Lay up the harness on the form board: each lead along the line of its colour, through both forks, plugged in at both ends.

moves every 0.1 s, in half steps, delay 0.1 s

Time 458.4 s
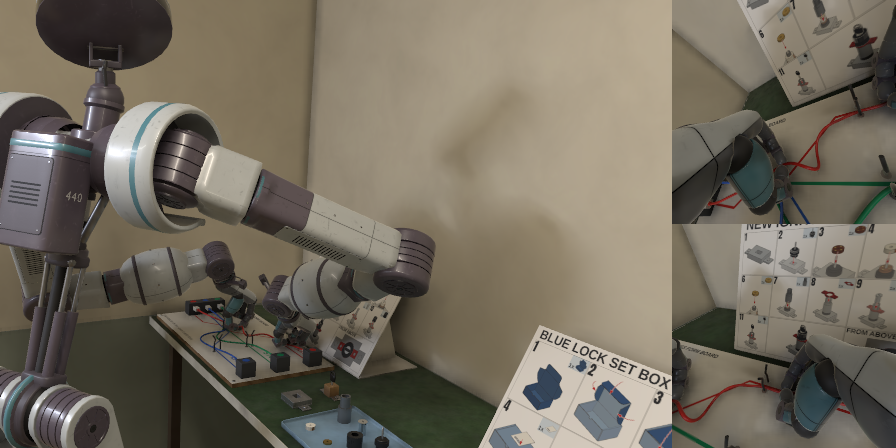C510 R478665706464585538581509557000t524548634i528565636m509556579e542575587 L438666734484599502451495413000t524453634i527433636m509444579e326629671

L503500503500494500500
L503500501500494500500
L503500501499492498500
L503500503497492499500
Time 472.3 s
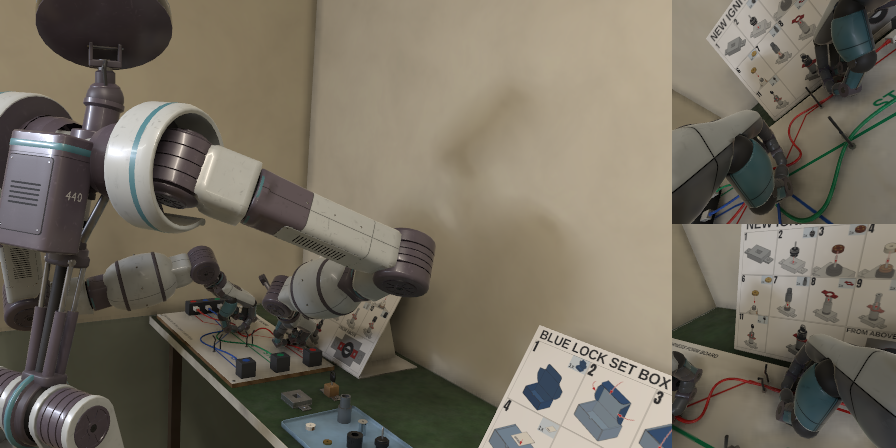C510 R478665706464585538581509557000t524548634i528565636m509556579e542575587 L439665728491598517423504436000t525452633i528435636m509444578e317632664

hold
Lt500496497i501504497m500501501
Lt500503499i500495499m500501506
Lt500512501i498485500m500502512
Lt500514502i498482500m500500510
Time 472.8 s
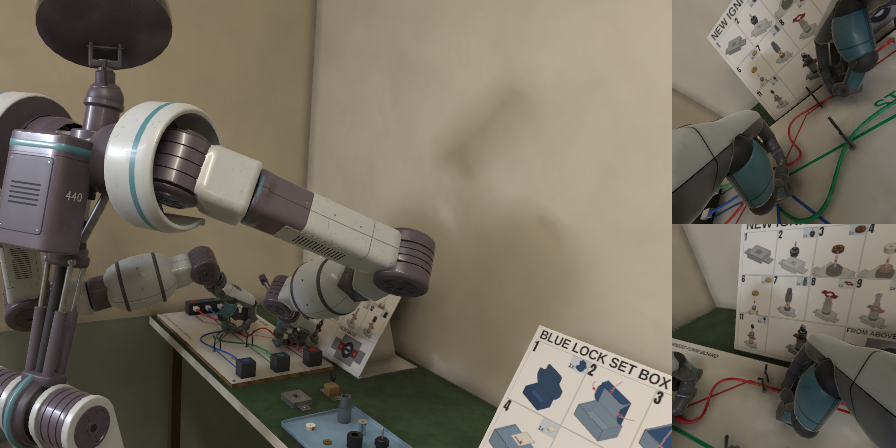C510 R478665706464585538581509557000t524548634i528565636m509556579e542575587 L439666728491598518423504437000t524456633i527429635m509446585e317632664

Lt500512502i498486500m500500508
Lt500505500i499494500
hold
Lt500500499
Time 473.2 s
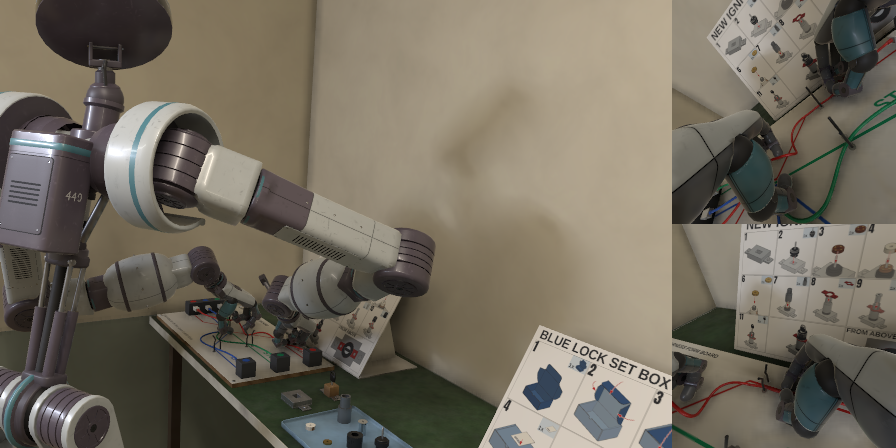C510 R478665706464585538581509557000t524548634i528565636m509556579e542575587 L439666728491598518423504437016t524467633i525416635m509446593e317632664

hold
hold
L501500502
L503498503
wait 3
